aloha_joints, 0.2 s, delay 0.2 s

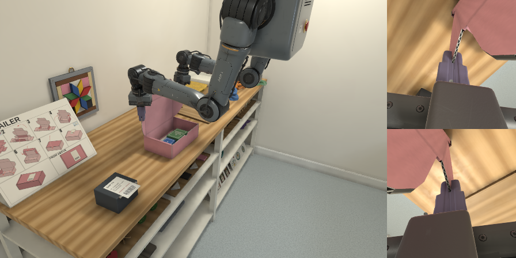R joints 10 -5 -5 92 1 -100 -57, 496 -168 1046, 5 7 -100, 88 -47 1, 2. L joints 10 -6 -3 92 -4 -100 -54, 495 171 1046, 4 -8 -100, -88 -47 0, 2. Torso joints 771. Base. Camera -234 1028 1586, 42 -78 -47, -87 -49 3
[0.168, -0.099, -0.047, 1.613, -0.070, -1.738, -0.950, 0.02, 0.171, -0.084, -0.085, 1.612, 0.010, -1.737, -0.995, 0.02, 0.771, 0.000, 0.000, 0.000]

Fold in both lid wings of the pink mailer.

[0.113, -0.030, -0.225, 1.688, 0.168, -1.727, -0.493, 0.00, 0.120, -0.015, -0.265, 1.686, 0.248, -1.723, -0.540, 0.00, 0.771, 0.000, 0.000, 0.000]
